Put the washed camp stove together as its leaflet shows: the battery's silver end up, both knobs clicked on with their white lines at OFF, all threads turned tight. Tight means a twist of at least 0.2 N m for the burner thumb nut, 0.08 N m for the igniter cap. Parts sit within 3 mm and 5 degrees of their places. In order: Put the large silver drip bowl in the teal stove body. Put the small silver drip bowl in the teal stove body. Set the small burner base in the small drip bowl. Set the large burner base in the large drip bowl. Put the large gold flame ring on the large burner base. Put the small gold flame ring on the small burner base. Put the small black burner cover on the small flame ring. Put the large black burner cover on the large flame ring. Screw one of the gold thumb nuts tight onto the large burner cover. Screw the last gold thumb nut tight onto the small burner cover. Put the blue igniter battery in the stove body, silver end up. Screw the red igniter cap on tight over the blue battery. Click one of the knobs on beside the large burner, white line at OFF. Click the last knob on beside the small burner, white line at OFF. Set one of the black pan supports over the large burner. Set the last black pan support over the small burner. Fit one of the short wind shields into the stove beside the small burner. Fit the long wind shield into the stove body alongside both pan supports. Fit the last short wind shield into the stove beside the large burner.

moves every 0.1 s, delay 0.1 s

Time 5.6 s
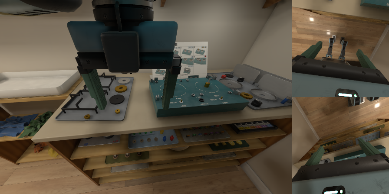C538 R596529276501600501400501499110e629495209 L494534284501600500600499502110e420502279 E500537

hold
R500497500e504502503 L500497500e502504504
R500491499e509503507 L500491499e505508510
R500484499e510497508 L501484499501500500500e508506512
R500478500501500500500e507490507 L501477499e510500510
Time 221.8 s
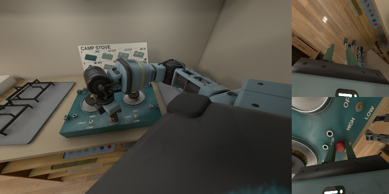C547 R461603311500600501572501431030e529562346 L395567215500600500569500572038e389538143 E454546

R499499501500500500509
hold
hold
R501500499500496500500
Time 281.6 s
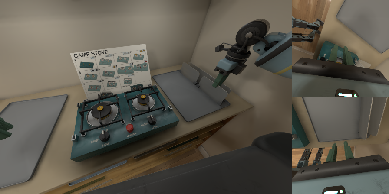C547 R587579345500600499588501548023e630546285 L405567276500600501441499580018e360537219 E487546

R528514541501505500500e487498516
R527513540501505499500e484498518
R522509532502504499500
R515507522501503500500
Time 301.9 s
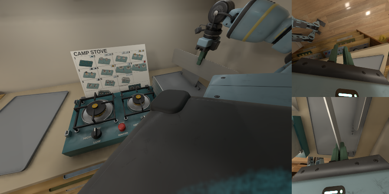C547 R570568377501600500579499562003e616528315 L397567202499600500402499522018e401537129 E446546

R449489483499484501500e486495519
R450488485500484500500e482490521
R449489485500484500500e479492524
R449490486500485500500e477496526
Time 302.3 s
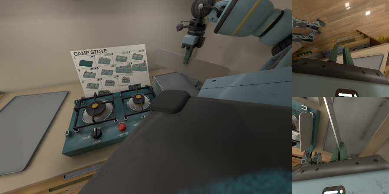C547 R548563369501600500561499579003e610524323 L397567202499600500402499522018e401537129 E446546

R458491489500487500500e478503526
R468493492500490501500
R473493494500492501500
R474494495500492500500e480512521
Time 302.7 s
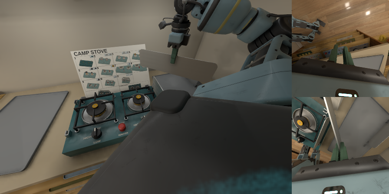C547 R531560365500600500546500589003e600526334 L397567202499600501402499522018e401537129 E446546

R476496495500493500500e482497513
R477496495500493500500e487481504
R478496495500493501500e488469498
R478496495500494501500e487466495
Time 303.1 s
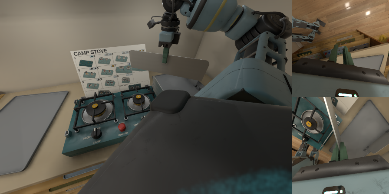C547 R521558362501600500535500594003e592525340 L397567202499600500402499522018e401537129 E446546

R474496495500493501500e482465496
R463497494500489500500
R452497492500486500500
R446499492500485501500
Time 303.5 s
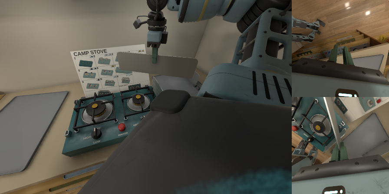C547 R507558360501600500522500598003e582509339 L397567202499600501402499522018e401537129 E446546

R445499492500484501500
R445499493500483501500
R445499494501484501500
R444498495501484501500
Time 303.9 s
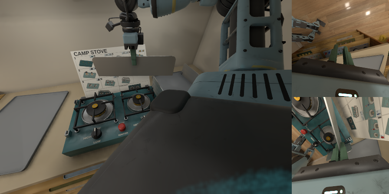C547 R483558356501600499497501600003e560498340 L397567202499600500402499522018e401537129 E446546

R445500496500484501500e449505506
R452509497500486501500e457519512
R461521498500488501500e465524513
R476532499501493501500e478522511
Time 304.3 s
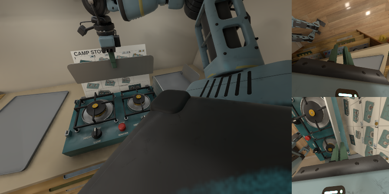C547 R461561354501600499475501597003e538499342 L397567202500600500402499522018e401537129 E446546

R490537500501497501500e490518509
R498533501
R500524501
R501513500
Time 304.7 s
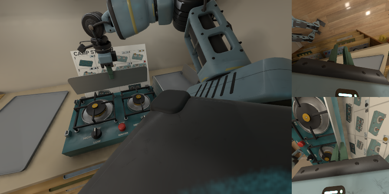C547 R456576354500600500470500595003e532507346 L397567202499600501402499522018e401537129 E446546

hold
hold
hold
hold
R502504503500501501500
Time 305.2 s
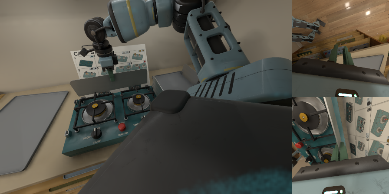C547 R456578354500600500470500595003e531508347 L397567202499600501402499522018e401537129 E446546

R503509505501502501500
R503510504
R501508501
R500509500
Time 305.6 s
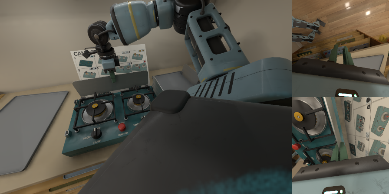C547 R457582355499600501472499596003e532510347 L397567202500600501402499522018e401537129 E446546

R500511500
R500511500
R500508500
R500503500
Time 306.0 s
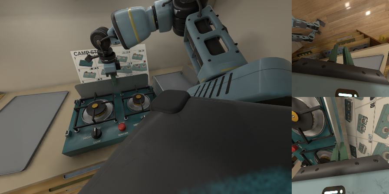C547 R457586355499600501471499596003e532511348 L397567202500600501402499522018e401537129 E446546

hold
hold
R500500500500500500510
R500500500500500500505
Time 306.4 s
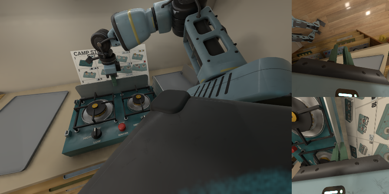C547 R457587355499600501471499596003e531512348 L397567202500600501402499522018e401537129 E446546

hold
hold
hold
hold
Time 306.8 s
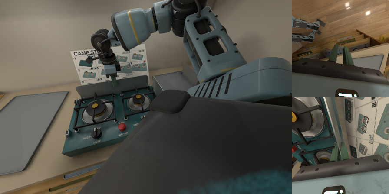C547 R457587355499600501471499596006e531512348 L397567202500600501402499522018e401537129 E446546

hold
R500500500500500500525
hold
hold
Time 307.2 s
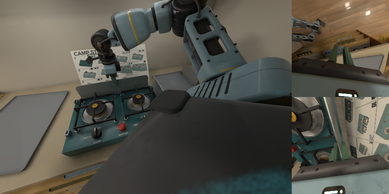C547 R457587355499600501471499596017e531512348 L397567202500600501402499522018e401537129 E446546

hold
hold
hold
hold
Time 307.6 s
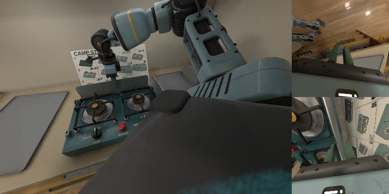C547 R457587355499600501471499596031e531512348 L397567202500600501402499522018e401537129 E446546

hold
hold
R500486500
R501471500
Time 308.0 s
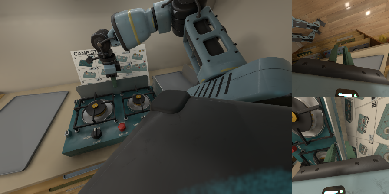C547 R457587355500600501471499596031e531512348 L397567202500600501402499522018e401537129 E446546

R505458499e511488496
R512455497
R527464493
R543478489
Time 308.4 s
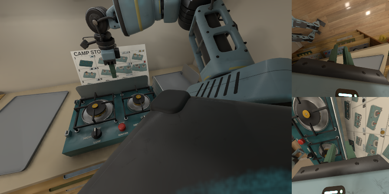C547 R461569354499600501471499596031e536507346 L397567202500600501402499522018e401537129 E446546

R551485487
R553487487
R552487486e551516499
R551487486e548523499
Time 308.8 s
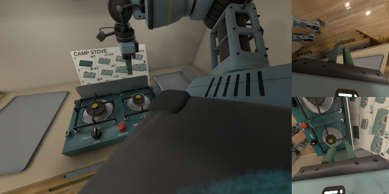C547 R483562349498600501471499596031e558507346 L397567202500600501402499522018e401537129 E446546

R552487487e546527497
R553487487e543532496
R553487487499500498500e537538497
R549487488e528539498
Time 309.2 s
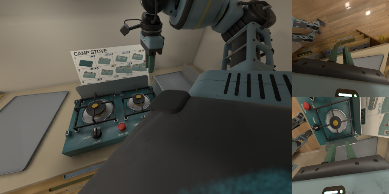C547 R506556343498600501472499596031e579519345 L397567202500600501402499522018e401537129 E446546

R534492491
R517496495
R510497497
R510497498e505503497
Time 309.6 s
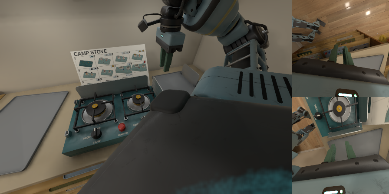C547 R518553340499600500472500596031e587532345 L397567202500600501402499522018e401537129 E446546

R511497498e508501495
R510497497e509498494
R510498497e510496492
R510498498e512496491
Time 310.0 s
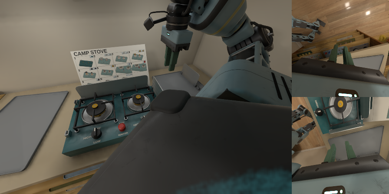C547 R523552339500600500471500596031e590533343 L397567202499600501402499522018e401537129 E446546

R510497498e510497492
R511497498e510498492
R513497497e513498490
R517495495e518494484
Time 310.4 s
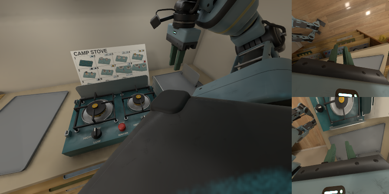C547 R527551338500600500471500596031e595531340 L397567202500600501402499522018e401537129 E446546

R520495494e523488476
R521495494e525485471
R522494494e524484468
R530492492e530481455
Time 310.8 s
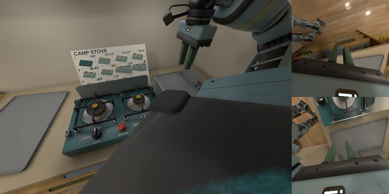C547 R536548335500600500471500596031e605527330 L397567202500600501402499522018e401537129 E446546

R541490489e535479437
R541494489500501501500e530486437
R532503493e520495451
R513517506e508500479
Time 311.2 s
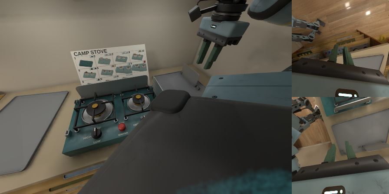C547 R552546332499600500472500596031e618520307 L397567202500600501402499522018e401537129 E446546

R492531520
R480538529
R478538531
R477538532
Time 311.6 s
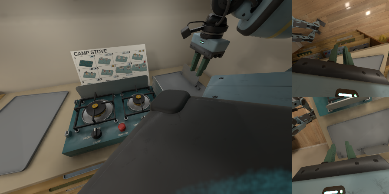C547 R549560340500600500471500596031e619521306 L397567202500600501402499522018e401537129 E446546

R477538532
R476538532
R476538532
R476538532
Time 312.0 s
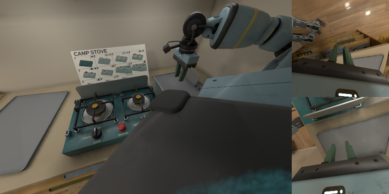C547 R539577354500600500471501596031e611524321 L397567202499600501402499522018e401537129 E446546

R477537533501501500491
R484534535501505500500
R495529538501511500500
R512516538501520501500
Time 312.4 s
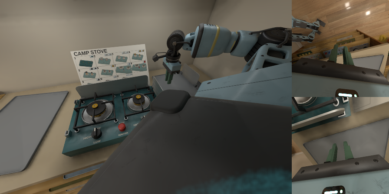C547 R531592368501600499476501597022e602532334 L397567202500600501402499522018e401537129 E446546

R531502536500529501500e505495494
R541493534501534500500e509490489
R543492533501535500500e508492490
R542493533500534500500
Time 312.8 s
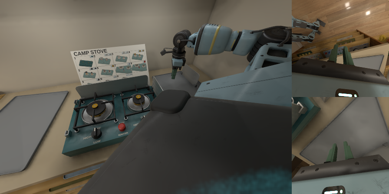C547 R545593384500600500520500598022e602531334 L397567202499600501402499522018e401537129 E446546

R542493533500533500500
R543492533500533499500
R544492533501534499500
R543492533501534500500
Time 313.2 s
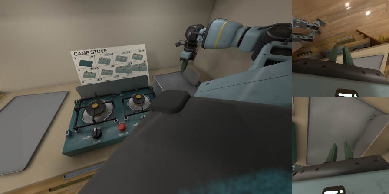C547 R564590399500600499566501575022e603529332 L397567202500600501402499522018e401537129 E446546

R541492533500532500500
R535494528500527499500e490513513
R526496521501520499500
R515497512501512500500
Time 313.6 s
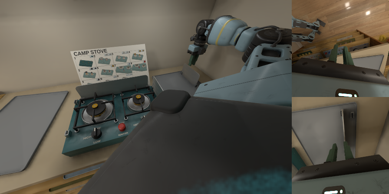C547 R580587411500600500592500539022e600532336 L397567202500600501402499522018e401537129 E446546

hold
R500500501
R499500500500500499500
hold
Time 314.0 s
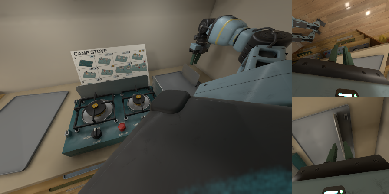C547 R583586413500600500595500532022e599534337 L397567202500600501402499522018e401537129 E446546

hold
R500509498
R500518495
R501522495
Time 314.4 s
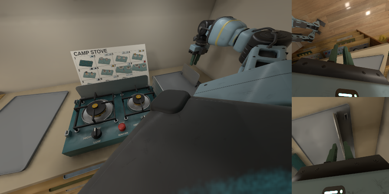C547 R583589413500600500595500532022e599534337 L397567202500600501402499522018e401537129 E446546

R501521498
R500521500
R499521500
R500517500
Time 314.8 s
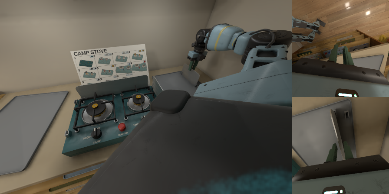C547 R583599412500600500595500532022e600534336 L397567202500600501402499522018e401537129 E446546

R500512500
R500506500
R500502499
hold
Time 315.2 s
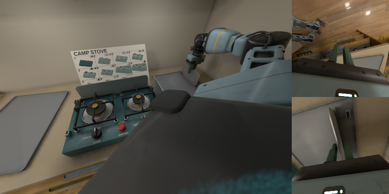C547 R583603412500600500595500532022e599535337 L397567202500600501402499522018e401537129 E446546

hold
R500500500500501501478
hold
R501500501500500500500
